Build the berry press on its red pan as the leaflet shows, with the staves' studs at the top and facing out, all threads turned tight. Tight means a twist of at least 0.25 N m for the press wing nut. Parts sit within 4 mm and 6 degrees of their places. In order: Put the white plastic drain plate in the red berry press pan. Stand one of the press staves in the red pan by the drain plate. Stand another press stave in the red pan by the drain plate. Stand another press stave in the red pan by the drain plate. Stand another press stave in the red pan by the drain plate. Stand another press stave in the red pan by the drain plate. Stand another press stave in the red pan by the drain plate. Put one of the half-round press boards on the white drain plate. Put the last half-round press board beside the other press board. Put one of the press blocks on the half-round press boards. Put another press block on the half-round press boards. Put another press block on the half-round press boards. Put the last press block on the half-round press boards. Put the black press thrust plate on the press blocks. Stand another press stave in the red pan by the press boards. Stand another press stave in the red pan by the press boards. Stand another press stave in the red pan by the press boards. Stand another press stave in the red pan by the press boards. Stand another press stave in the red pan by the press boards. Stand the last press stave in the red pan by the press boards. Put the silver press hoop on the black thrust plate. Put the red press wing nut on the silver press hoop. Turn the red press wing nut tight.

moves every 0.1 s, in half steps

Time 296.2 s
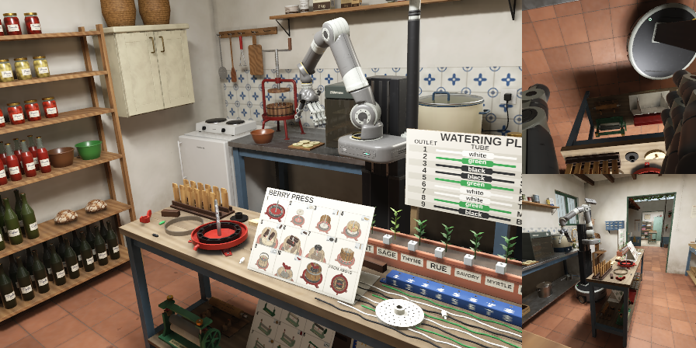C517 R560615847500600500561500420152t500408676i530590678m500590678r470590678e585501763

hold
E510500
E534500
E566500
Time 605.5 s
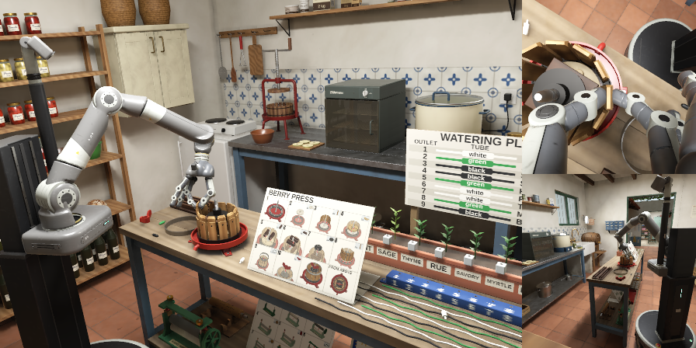C517 R426655668487589457403497522001t500486674i530596676m500511677r470595676e353548669

R501484498
hold
R500498500
hold
R501500498
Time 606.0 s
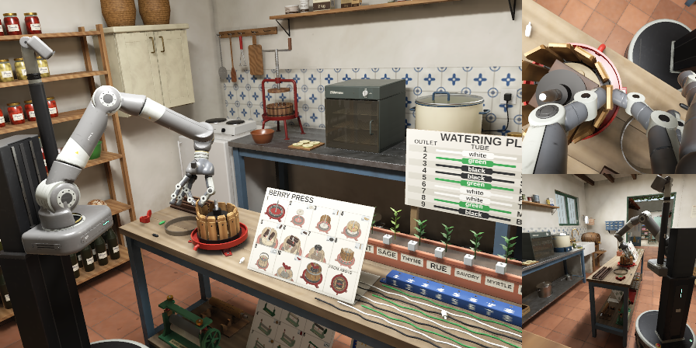C517 R426654668487589457403497523001t500486674i530596676m500511677r470595676e353547669

R505506498500502500500
R507510499
R504514500
R500516500
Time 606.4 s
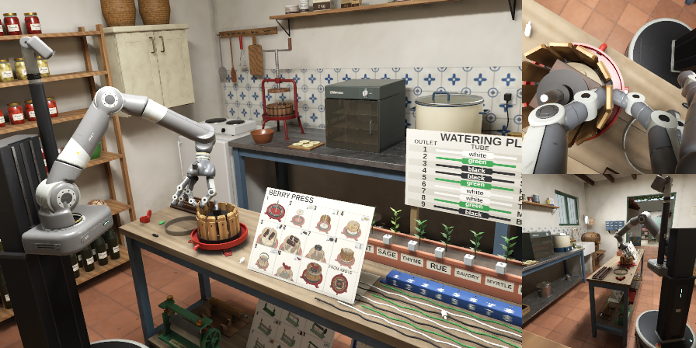C517 R427655668486589457403497524001t500486674i530596676m500511677r470595676e354548669

R498518499
R498528499
R498538499
R496546498
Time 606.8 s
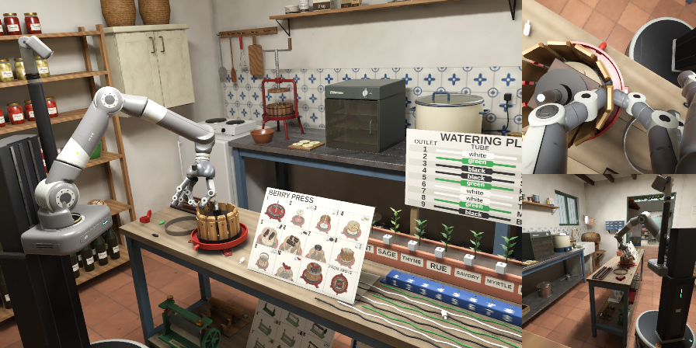C517 R427656668487589457403497524001t500487673i530596676m500512676r470595676e355548670

R497546497
hold
R505542493
hold
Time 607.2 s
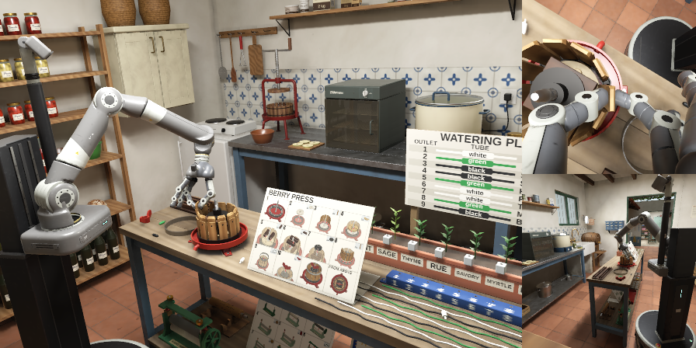C517 R426657668487589457403497524001t500489672i530596676m500513675r470595676e355548670

R505540493
R505530493t500519492i500499501m500462482
R505520493
R503510493
R501500494
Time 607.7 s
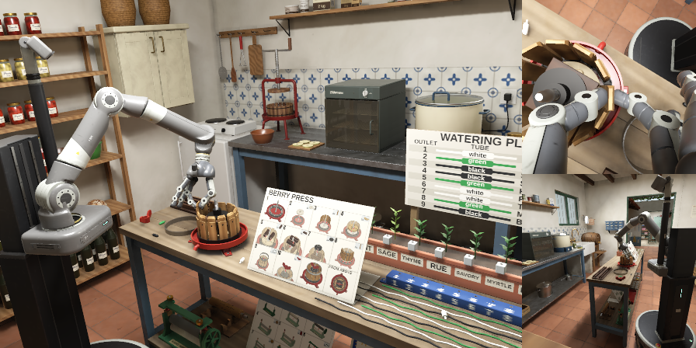C517 R427656668486589457403497524001t500487673i530595677m500512676r470595676e354548669

R502492496
R503484497t500523488m500463479
R503486499
hold
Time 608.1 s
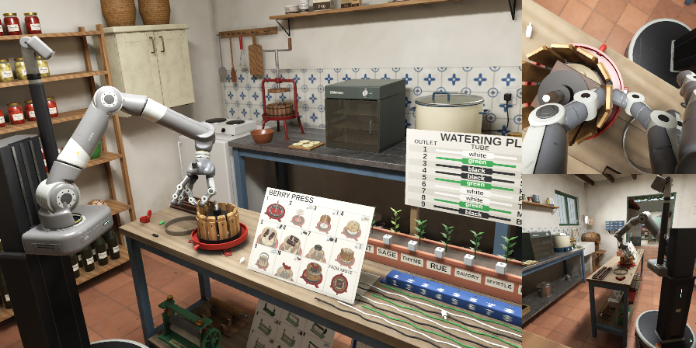C517 R427654667486589457403496524001t500486675i530595677m500510677r470595676e354547668

R500500500498500499500
hold
R498500499
R491504500502500501500
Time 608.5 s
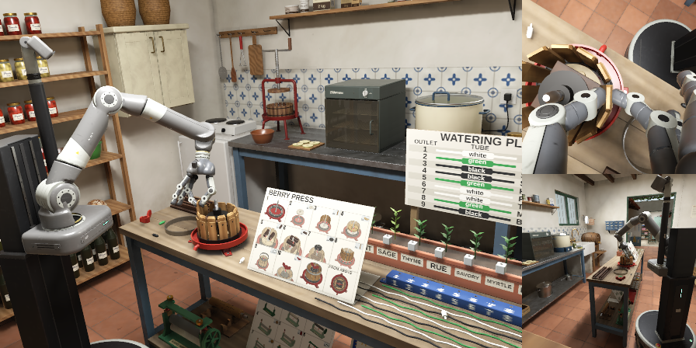C517 R427654667487589456403497524001t500486675i530595677m500510677r470595676e354547668

R484506502505500502500
R488502501
R496500500
hold
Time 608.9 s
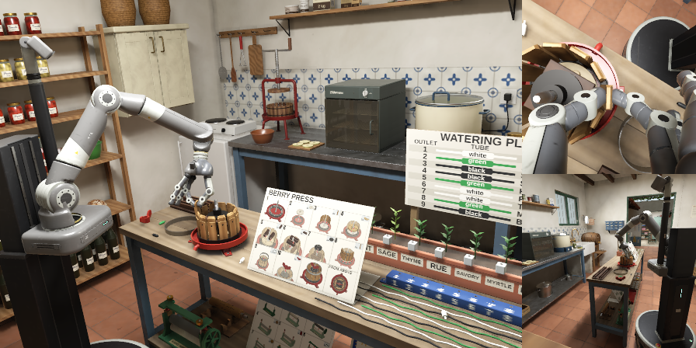C517 R425654668486590458403495523001t500486675i530595677m500510677r470595676e353546667

hold
R500510500501498503500e502506510
R501518498
R500522500
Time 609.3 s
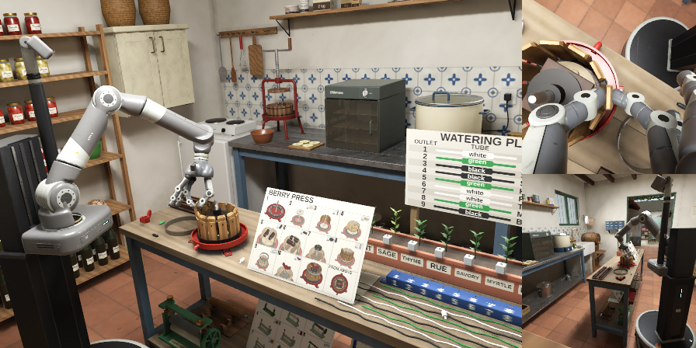C517 R425657668485590459403494523001t500486675i530595677m500510677r470595676e353547669

R501522498
R505524498
R509524500
R507514499
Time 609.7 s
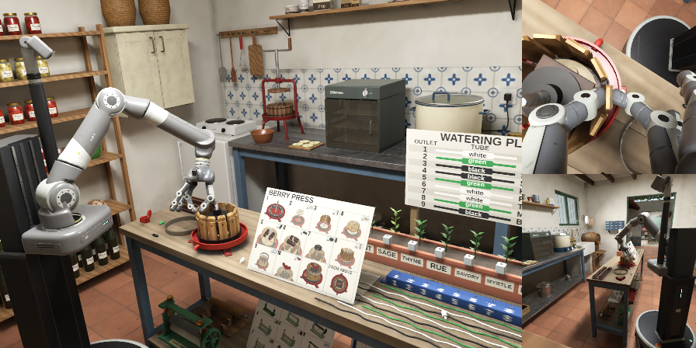C517 R426661668485590459403494523001t500485675i530595677m500510677r470595676e356549670

hold
R501500498
hold
R501500498500500500500t500518491m500472485
